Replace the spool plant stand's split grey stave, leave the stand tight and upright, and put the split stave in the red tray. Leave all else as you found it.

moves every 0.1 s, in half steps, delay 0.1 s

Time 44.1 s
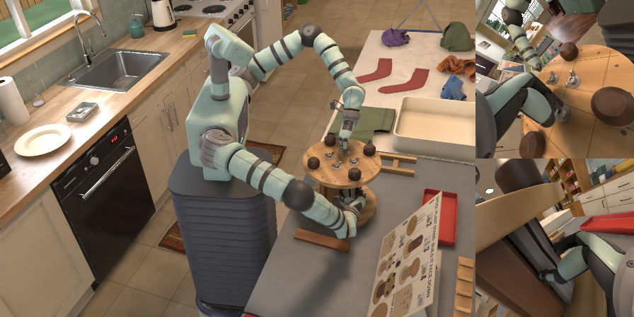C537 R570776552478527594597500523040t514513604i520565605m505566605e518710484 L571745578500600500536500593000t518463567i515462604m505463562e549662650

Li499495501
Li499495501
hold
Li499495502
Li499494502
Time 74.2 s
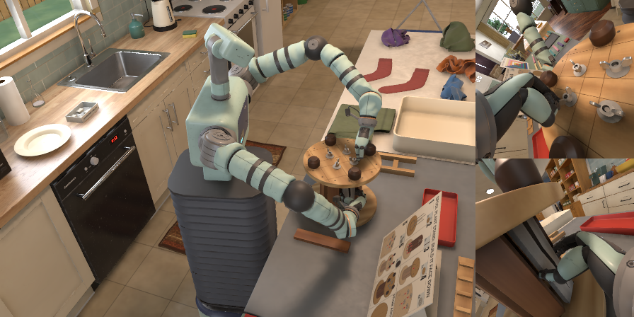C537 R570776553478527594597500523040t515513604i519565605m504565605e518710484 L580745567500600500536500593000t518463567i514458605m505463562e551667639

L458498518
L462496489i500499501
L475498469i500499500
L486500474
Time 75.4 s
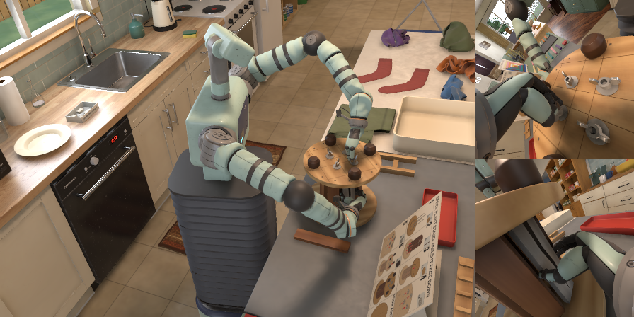C537 R570776553478527594597500523040t515513604i519565605m504565605e518710484 L572745565500600500536500593000t518463567i515461604m505463562e550664639

hold
hold
L498482506
L500466504
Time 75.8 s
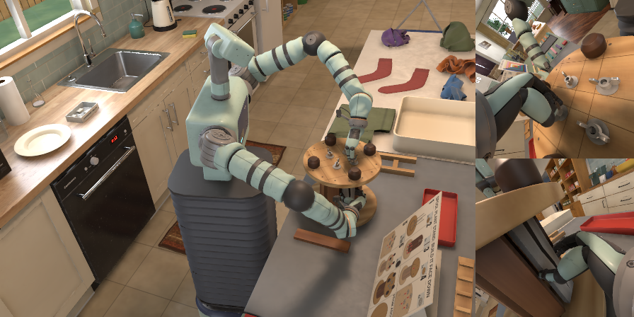C537 R570776553478527594597500523040t515513604i519565605m504565605e518710484 L572744565500600500536500593000t518463567i515460604m505463562e550664639

L500460471
L499464432
L498470408
L498476403
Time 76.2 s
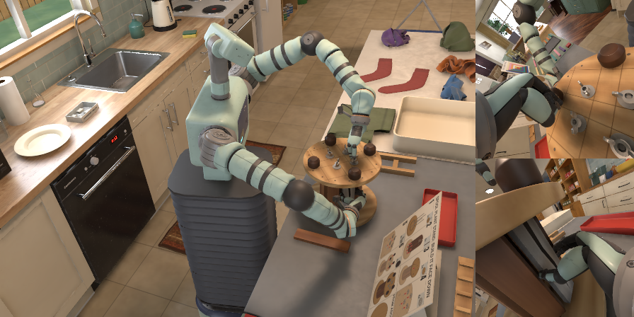C537 R570776553478527594597500523040t515513604i519565605m504565605e518710484 L572736553500600500536500593000t518463567i515460604m505463562e547662629

L499486440
L499494483
hold
hold
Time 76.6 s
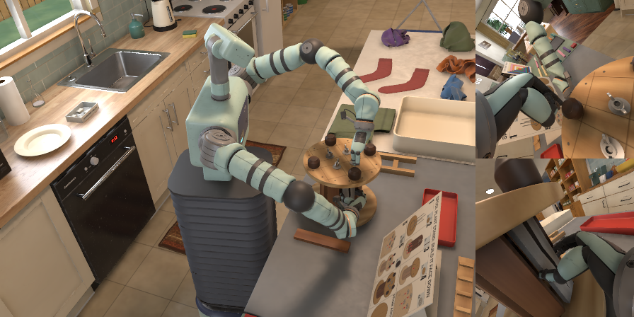C537 R570776553478527594597500523040t515513604i519565605m504565605e518710484 L572734545500600500536500593000t518463567i515460604m505463562e546664623

hold
hold
hold
hold
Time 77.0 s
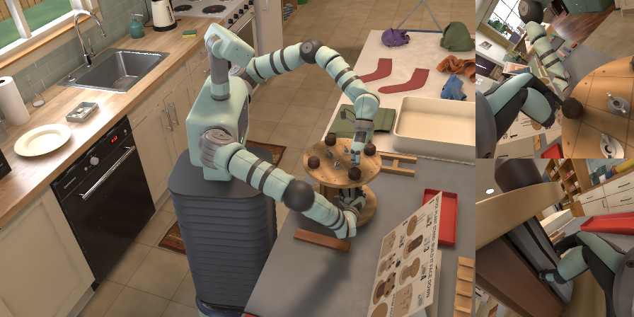C537 R570776553478527594597500523040t515513604i519565605m504565605e518710484 L572734545500600500536500593000t518463567i515460604m505463562e546664623

Li500501500
Lt500500507i499494502m500500504
Lt498507525i499477504m499498518
Lt496528535i501463502m498481535
Lt496543528i503463499m498454537
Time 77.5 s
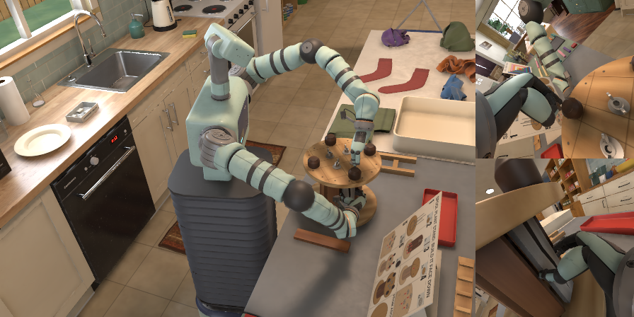C537 R570776553478527594597500523040t515513604i519565605m504565605e518710484 L572734545500600500536500593000t517465583i513447608m505464574e546664623

Lt497539513i504471496m499455524
Lt499525501i503481496m500469509
Li502489497m500483500
Lt500505499
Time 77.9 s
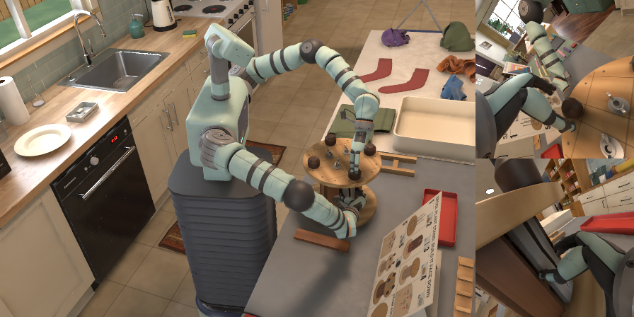C537 R570776553478527594597500523040t515513604i519565605m504565605e518710484 L572734545500600500536500593079t513507604i517415605m503417606e546664623

Lm500495499
hold
L499500502t500493501i500502500m500502500
L499514502t500490501i500507501m500508500
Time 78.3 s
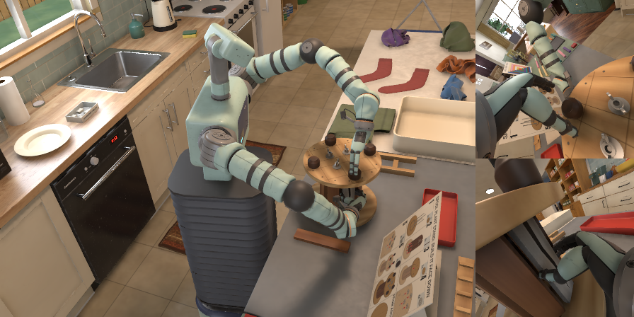C537 R570776553478527594597500523040t515513604i519565605m504565605e518710484 L572735545500600500536500593081t513509603i518412604m503411605e546664623

L498532503i500512501m500512500
L501536503t500494500i500507500m500512500
L501534503t500494500i500505500m500505500
L499532502
